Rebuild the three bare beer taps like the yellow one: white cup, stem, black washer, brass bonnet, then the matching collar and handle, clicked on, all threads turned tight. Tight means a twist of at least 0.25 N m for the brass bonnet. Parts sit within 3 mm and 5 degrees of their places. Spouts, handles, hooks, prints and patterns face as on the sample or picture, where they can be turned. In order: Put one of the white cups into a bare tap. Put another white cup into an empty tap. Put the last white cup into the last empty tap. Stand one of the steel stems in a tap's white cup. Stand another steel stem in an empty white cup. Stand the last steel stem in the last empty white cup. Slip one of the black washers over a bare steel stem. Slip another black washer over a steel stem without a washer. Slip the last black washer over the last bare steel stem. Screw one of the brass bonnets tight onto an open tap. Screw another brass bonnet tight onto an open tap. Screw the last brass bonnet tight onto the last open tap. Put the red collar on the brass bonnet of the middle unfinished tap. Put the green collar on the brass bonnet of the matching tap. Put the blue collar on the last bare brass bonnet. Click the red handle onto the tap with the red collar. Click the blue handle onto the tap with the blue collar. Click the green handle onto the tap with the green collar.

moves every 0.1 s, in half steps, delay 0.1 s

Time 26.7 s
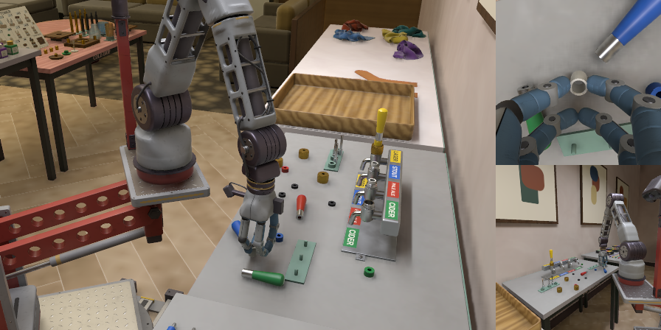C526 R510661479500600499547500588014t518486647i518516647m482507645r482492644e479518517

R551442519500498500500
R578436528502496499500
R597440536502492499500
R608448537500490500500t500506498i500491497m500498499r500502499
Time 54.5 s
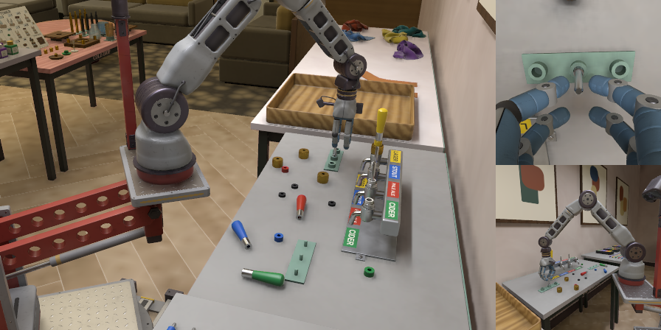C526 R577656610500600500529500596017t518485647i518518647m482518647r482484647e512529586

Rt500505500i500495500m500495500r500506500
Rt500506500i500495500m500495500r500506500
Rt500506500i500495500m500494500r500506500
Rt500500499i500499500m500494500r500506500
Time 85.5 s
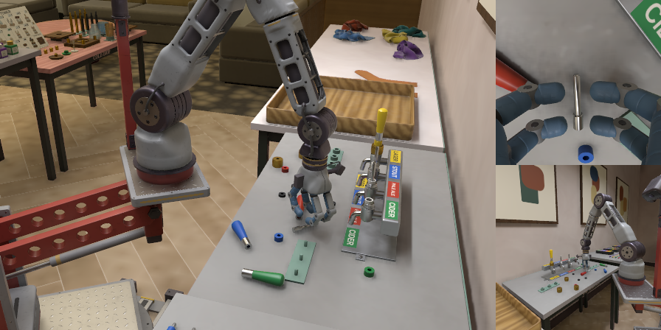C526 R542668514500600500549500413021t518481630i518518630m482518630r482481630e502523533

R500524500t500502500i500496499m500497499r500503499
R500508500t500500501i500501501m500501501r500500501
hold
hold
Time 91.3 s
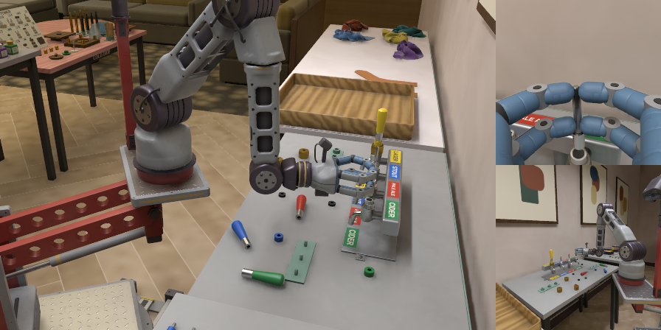C526 R575627499600501500500500400003t518489629i518508630m482509630r482490630e500533511

R498516501
R500518500
R500514500
Rr500504498
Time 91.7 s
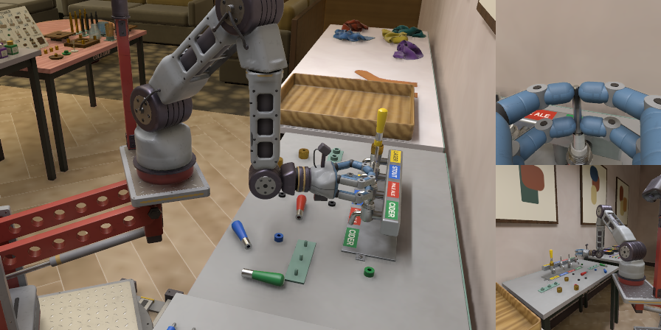C526 R575630500600501500500500400003t518489629i518508630m482509630r482490630e502536509

hold
hold
R500512500
R500524500
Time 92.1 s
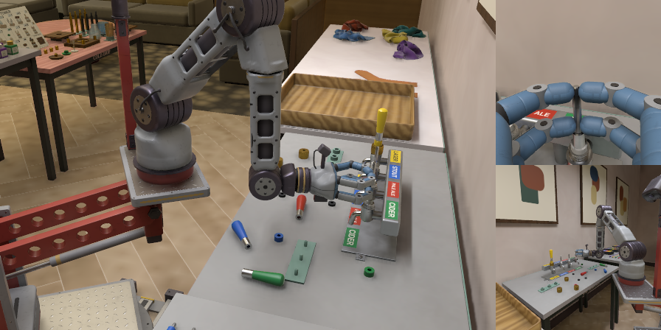C526 R575631500600501500500500400003t518489629i518508630m482509630r482490630e502536509

R500524500
R500516500
Rm500497498
hold
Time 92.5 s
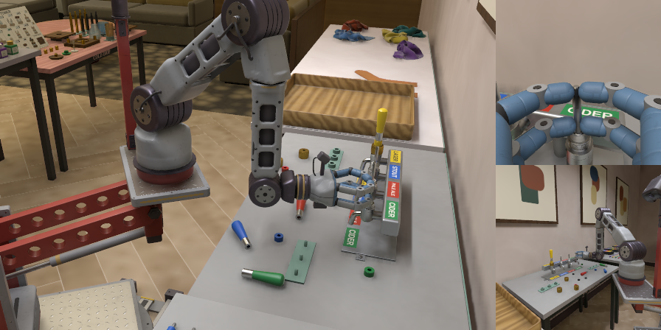C526 R575635500600501500500500400003t518489629i518508630m482509630r482490630e505540506

hold
Ri500499499m500498499r500502499
Rt500501500i500499500m500500501r500501500
Rt500499500i500501500m500501500r500499500
hold
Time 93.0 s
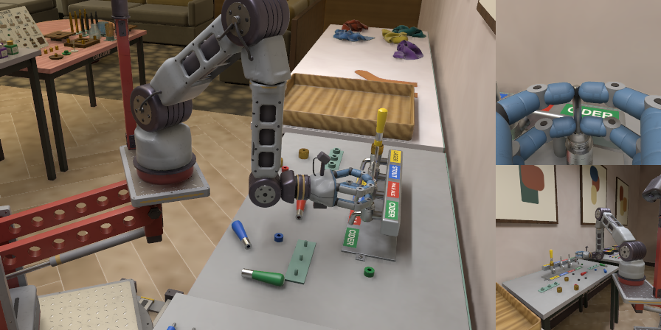C526 R575635500600501500500500400003t518489630i518509630m482509630r482489630e505540506

Rt500498500i500502500m500502500r500498500
Rt500496500i500506500m500505500r500496500
Rt500493501i500509501m500509501r500492501
Rt500492501i500510501m500510501r500491501
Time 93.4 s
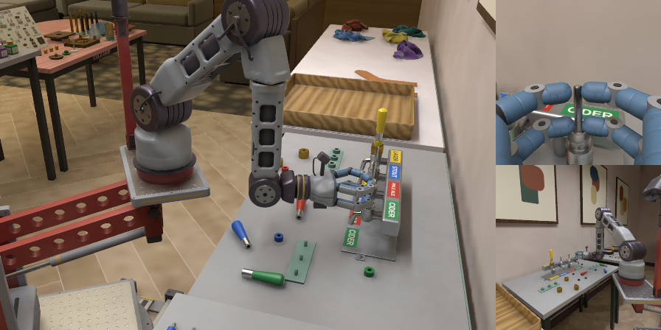C526 R575635500600501500500500400012t518485630i518513630m482513630r482486630e505540506

hold
Rm500504500
Ri500502500
hold
hold
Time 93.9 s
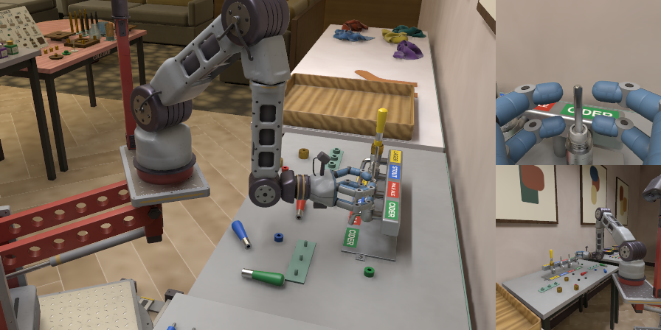C526 R575635500600501500500500400026t518479631i518521631m482521631r482479631e505540506

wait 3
R479498516503500503500t500497500i500503500m500503500r500497500
R456500535506500509500t500495500i500505500m500505500r500495500
R442508559509490518500r500496500
R442518578507478527500
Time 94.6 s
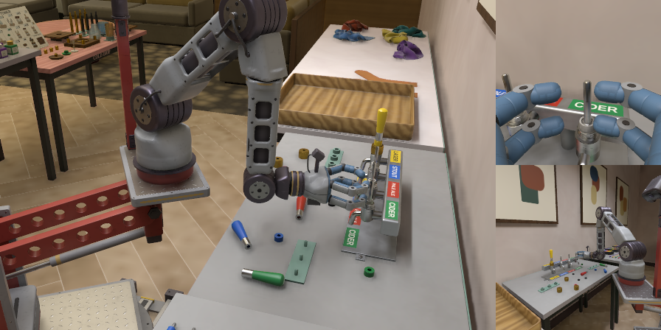C526 R569636505600506501501503400032t518476631i518524631m482524631r482476631e501536508

R453520573494460533500
R466520559478444535500
R474518549465438532500
R481516543458438528500
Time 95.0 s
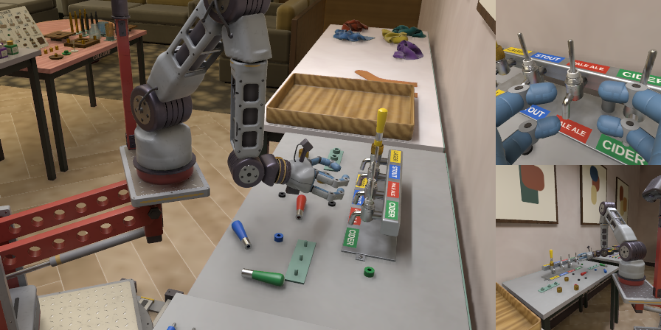C526 R559640521590530530532498405036t518474631i518526631m482526631r482475631e492526513

R483514538453438525500
R485514535450440522500
R487514537451442518500
R490514538450442516500
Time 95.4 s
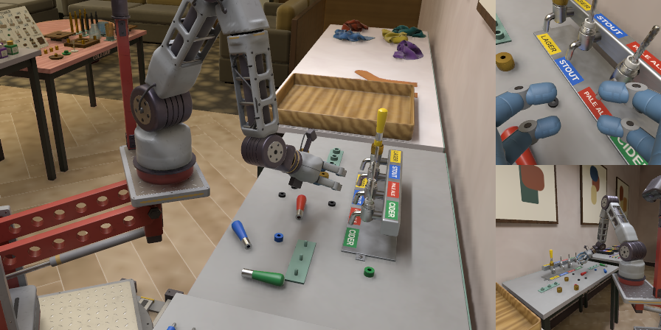C526 R555644529567555549568480429036t518474631i518526631m482526631r482475631e488520521

R490514538450440514500
R490514540451440509500
R488514541452440507500
R488514541454438506500
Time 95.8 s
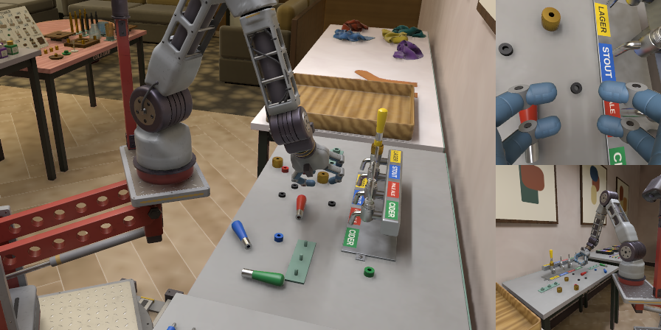C526 R551648538536581546593468483036t518474631i518526631m482526631r482475631e489515536

R489516542455436504500
R487518543459434501500
R487520543461434500500
R487520543463432500500
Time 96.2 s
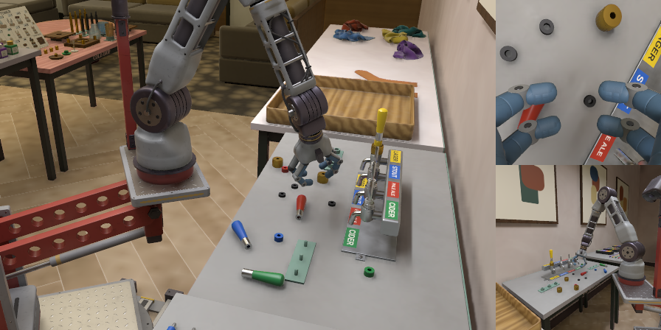C526 R548652547516594529588473539036t518474631i518526631m482526631r482475631e490513547

R487520545466430499500
R487522545469430500500
R485524545471428502500
R484526548476430502500
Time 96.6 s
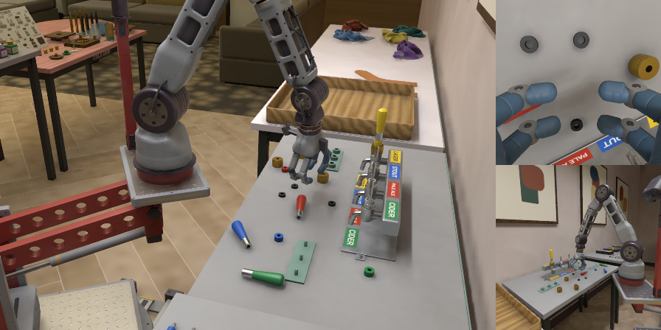C526 R545657556506599510554488583036t518474631i518526631m482526631r482475631e493514557

R485530545483444507500
R488532541490462509500
R494520524495480505500
R496506507
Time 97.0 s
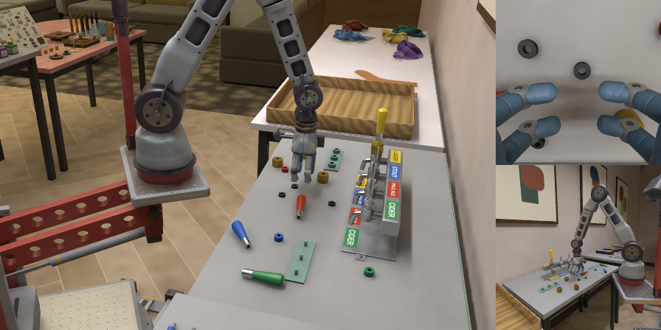C526 R542663565500600500520500598036t518474631i518526631m482526631r482475631e499517564

hold
hold
R500518500t500503500i500498500m500498500r500502500
R499538498i500497499m500498499r500503499
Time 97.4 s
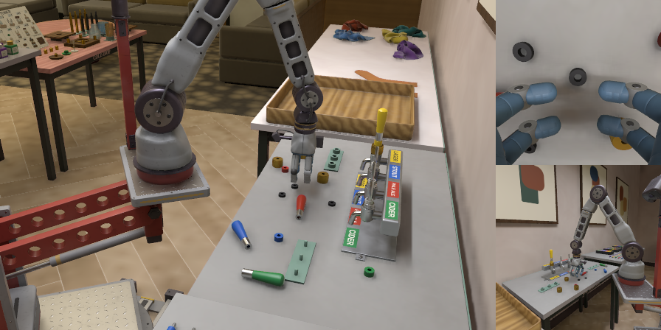C526 R542664565500600500519500598036t518474631i518526631m482526631r482475631e500517564

R499544498t500505499i500494498m500494498r500506498
R498536501t500499500i500499500m500499500r500501500
R498522501t500501499i500497499m500497499r500503499
Rt500499501i500501501m500501501r500499501
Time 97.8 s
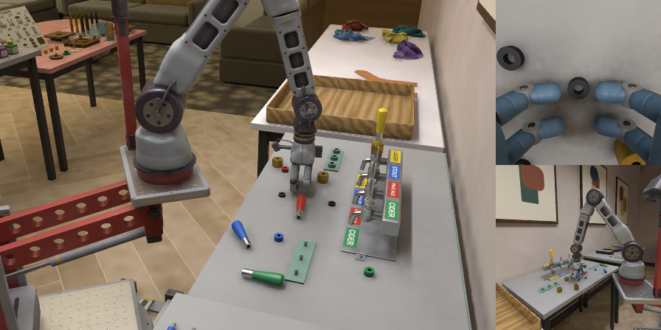C526 R541672565500600500519500598029t518477630i518522630m482522630r482478630e507522564

hold
hold
R502502499
hold
Rr500499500
Ri500502501
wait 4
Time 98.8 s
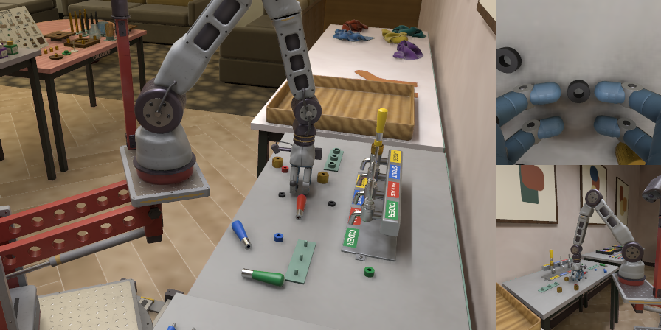C526 R541673565500600500519500598029t518478630i518522630m482522630r482478630e507522564

hold
Rt500504500i500497500m500497500r500503500
Rt500505500i500496500m500495500r500507500
Ri500495500r500505500
Rt500503500i500496500m500495500r500505500
Ri500496500m500496500r500505500
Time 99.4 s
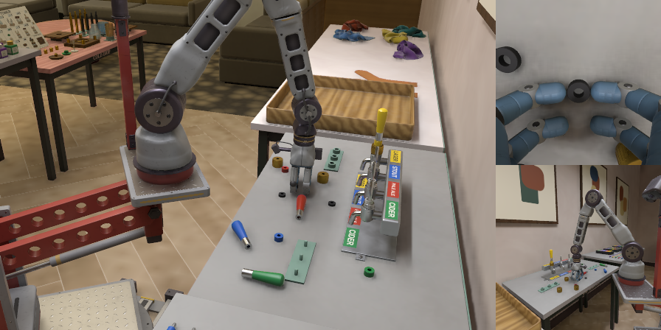C526 R541673565500600500519500598020t518482630i518518630m482518630r482483630e507522564

Rt500502500i500496500m500496500
Rt500498500i500499500m500499500r500501500
Rt500499499i500498499m500499499r500500499
Ri500499499
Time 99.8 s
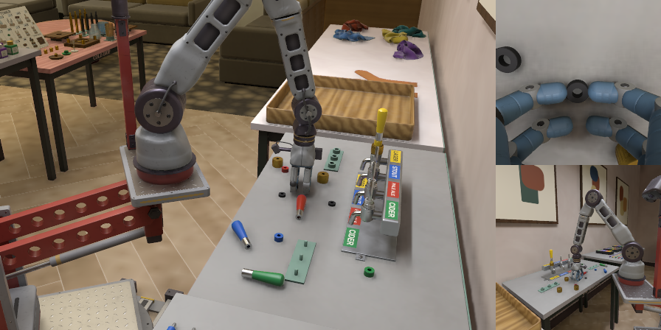C526 R541673565500600500519500598019t518482630i518516630m482515630r482486630e507522564

Rt500503500i500497500m500498500r500502500
R500500500i500498500m500498500r500502500
hold
Ri500497500r500502500
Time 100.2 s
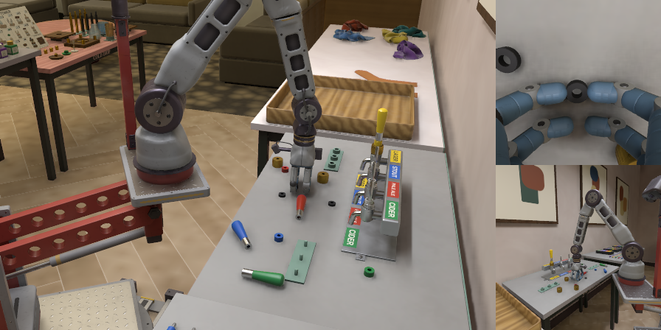C526 R541673565500600500519500598017t518483630i518516630m482513630r482488630e507522564

Rm500499500
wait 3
R500500500
hold
hold
R500494500
R500486500
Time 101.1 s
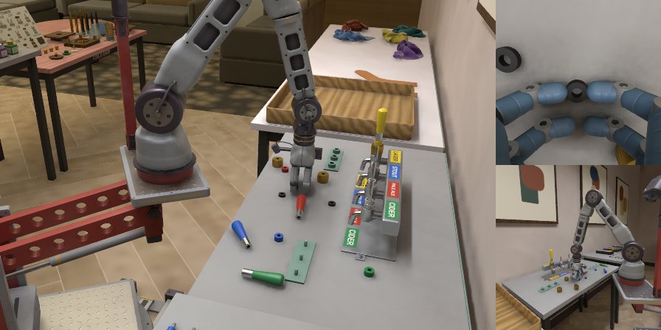C526 R541672565500600500519500598017t518483631i518516631m482512629r482489630e507522564

R504468499
R510450497
R526428491
R543412484500502500500
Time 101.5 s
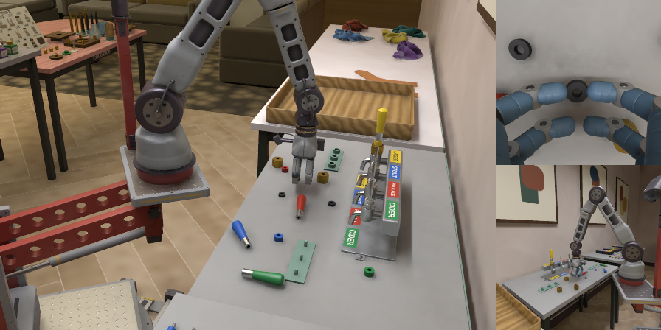C526 R544661564500600500519500598017t518483631i518516631m482512629r482489630e498516563

R560406477500504500500
R572408474500506500500
R581414472500506500500
R587420468500506500500
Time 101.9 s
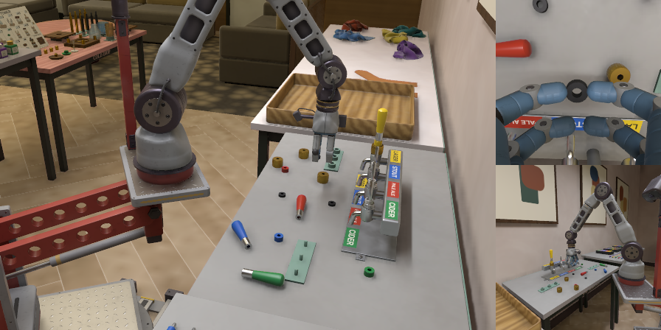C526 R559641558500600500523500597017t518483631i518516631m482512629r482489630e491512560

R591430467500506500500
R594438466500506500500
R597454467500506500500
R593472468500506500500
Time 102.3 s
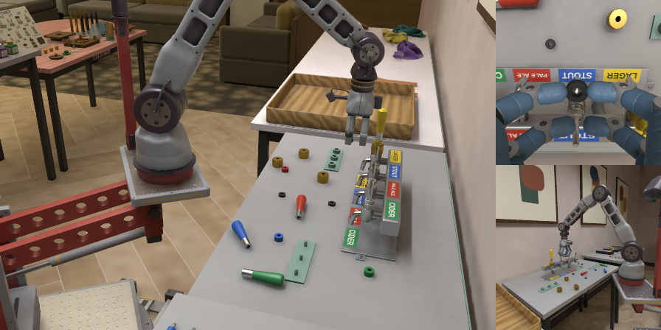C526 R577629552500600500526500596017t518483631i518516631m482512629r482489630e496515558

R574492474
R551508482
R527510493
hold
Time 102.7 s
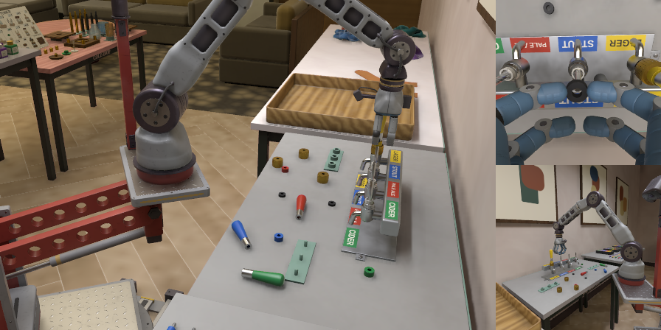C526 R592628547499600500528500596017t518483631i518516631m482512629r482489630e508523555

R500500500
hold
Ri500496498
R501504502
R502510501
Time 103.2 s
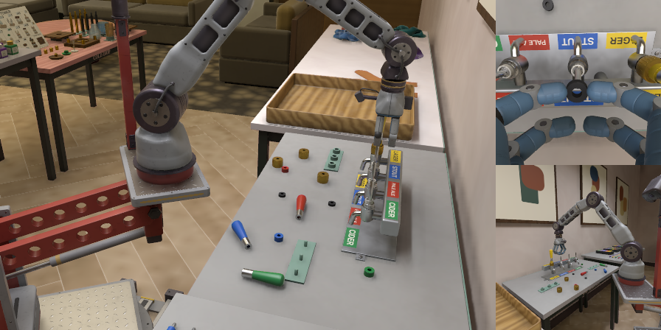C526 R592628547500600500528500596016t518483631i518515631m482512629r482489630e508523555

R502514501
R500516500
R500520500
R500524500
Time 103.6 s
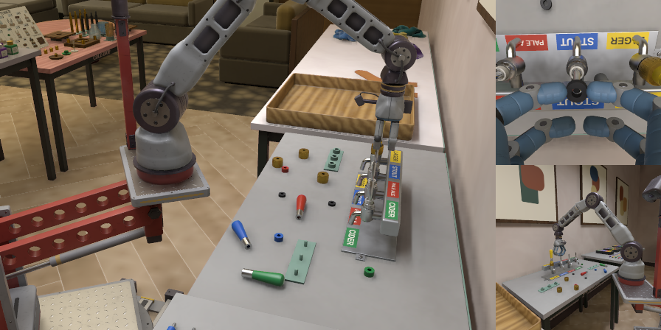C526 R592632547500600500528500596016t518483631i518515631m482512629r482489630e509524555

R500530500
R500534500
R500538500
R500536500
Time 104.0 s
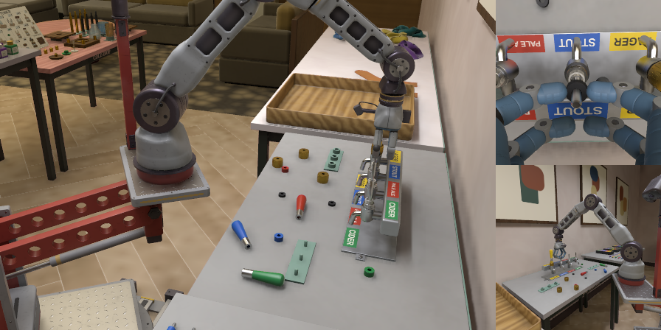C526 R592639547500600500528500596016t518483631i518515631m482512629r482489630e512526555

R500526500
R500516500
hold
hold
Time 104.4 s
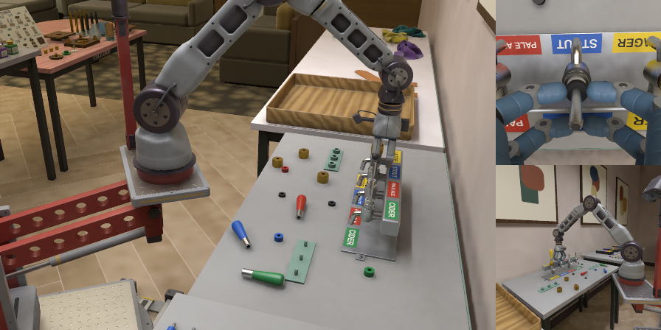C526 R592643547500600500528500596016t518483631i518515631m482512629r482489630e514528555

hold
Rt500501500i500499499
Rt500500499i500499500
Rt500499500i500501500m500501500r500499500
hold
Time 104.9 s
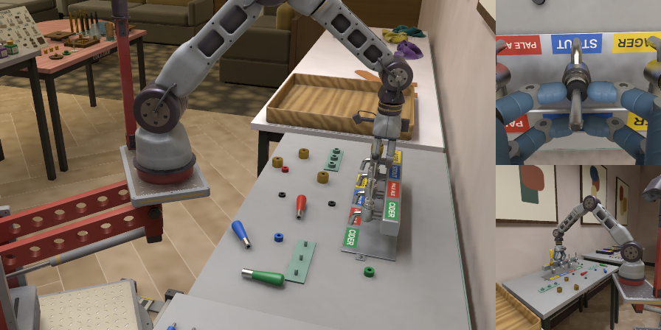C526 R592643547500600500528500596017t518483631i518516631m482512629r482489630e514528555

Rt500499500i500501500m500502500r500498500
Rt500498500i500502500m500502500r500498500
Rt500495500i500505500m500506500r500494500
Rt500493500i500508500m500510501r500489501
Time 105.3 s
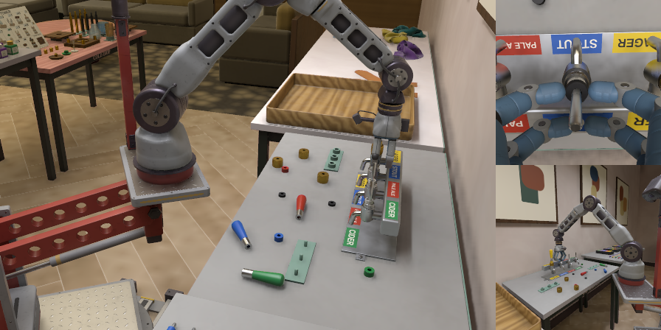C526 R592643547500600500528500596021t518481631i518517631m482514630r482487630e514528555

Rt500493500i500508500m500511501r500488501
Rt500497500i500505500
hold
hold
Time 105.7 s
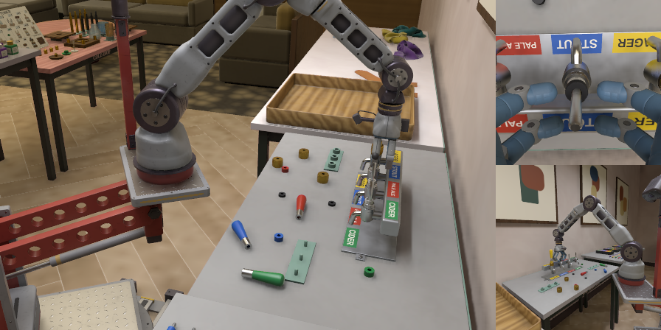C526 R592643547500600500528500596035t518474631i518525631m482524630r482476631e514528555

hold
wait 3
R486496504
R463490510
R431488515500504500500
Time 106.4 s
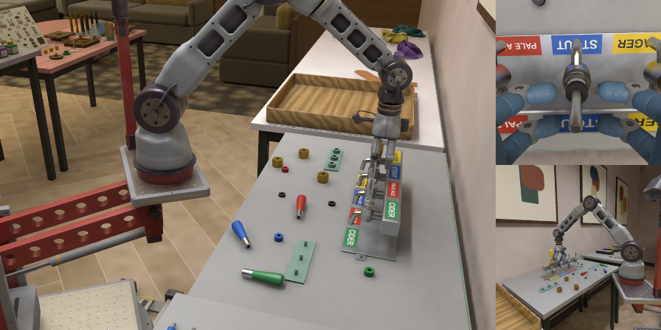C526 R590642548500600500528500596035t518474631i518525631m482525631r482475631e511525555

R401494519500510500500
R382508516500516500500
R375524511500518500500
R375538507501520502500
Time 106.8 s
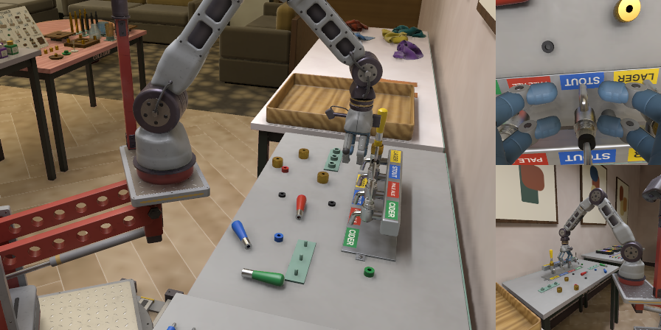C526 R568643551500600500537500593035t518474631i518525631m482525631r482475631e496515557

R378548502501522502500
R385560498500520500500
R395566493500518500500
R415562494501516502500
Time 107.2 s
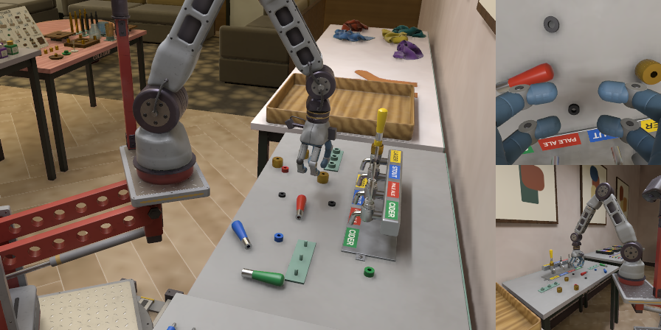C526 R542654551501600500550500586035t518474631i518525631m482525631r482475631e490512557

R441550495
R466534497500504500500
R487514497
hold
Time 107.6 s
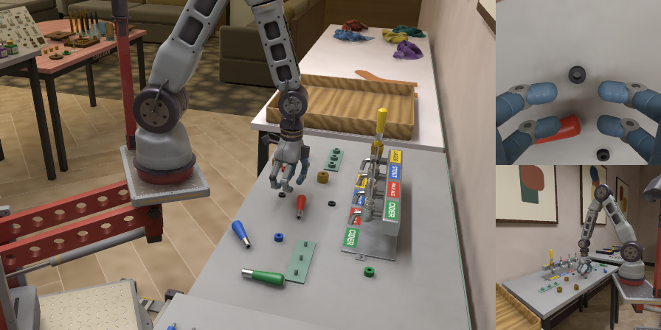C526 R530664550501600500556500583035t518474631i518525631m482525631r482475631e493514555

hold
hold
hold
R502520501t500502500i500499500r500501500
R502538501t500504499i500496499m500497499r500503499
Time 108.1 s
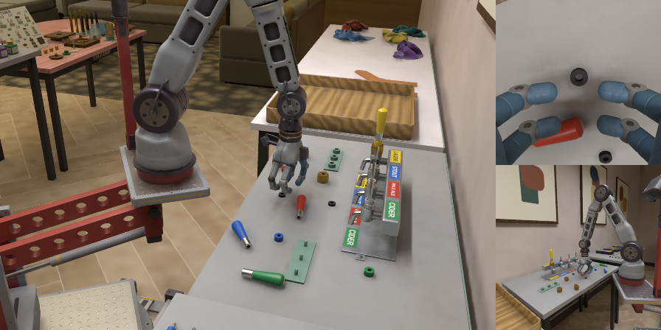C526 R531664550500600500556500583035t518474631i518525631m482525631r482475631e493514555

R501544502t500503500i500498500m500499500r500502500
R500536500i500498499r500501499
R500522500t500501499i500498499m500498499r500502499
R500508500t500501499
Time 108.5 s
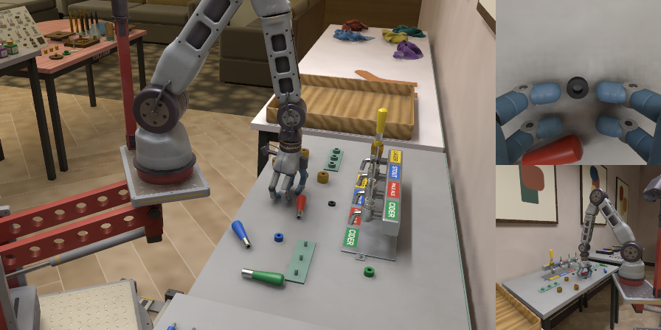C526 R531672551500600500556500583029t518478630i518523630m482524630r482477630e503519554

hold
Ri500499500m500498500r500502500
hold
Ri500499500
R500502500t500501501
Rt500500501
Ri500500501
hold
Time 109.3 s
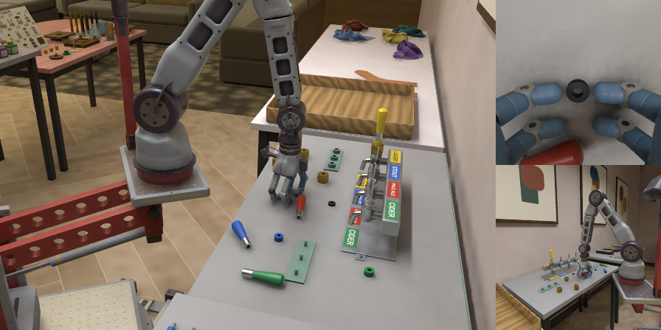C526 R531673551500600500556500583025t518479629i518520630m482521630r482479630e503520554

Rt500499501r500499501
Rt500501500i500499500r500500501
Rm500499500r500501500
hold
Ri500499500m500498500r500502500
Rt500501501
Ri500499500
Ri500499500
Rt500501500i500498500m500499500r500501500
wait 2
R500500500t500501501m500499500r500501500
hold
Ri500499500
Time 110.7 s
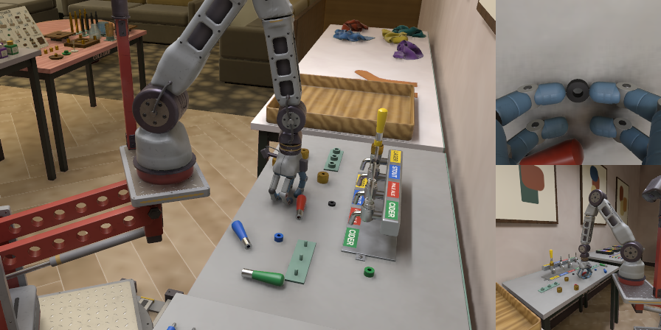C526 R531673550500600500556500583019t518482629i518518629m482518629r482482629e503519554

Rt500501500m500499500r500501500
hold
Rt500501500i500499500m500499500r500501500
Rr500501500
hold
Rt500501500i500499500m500499500
Rr500501500
hold
Rt500501500
R500498500i500498500
R500494500
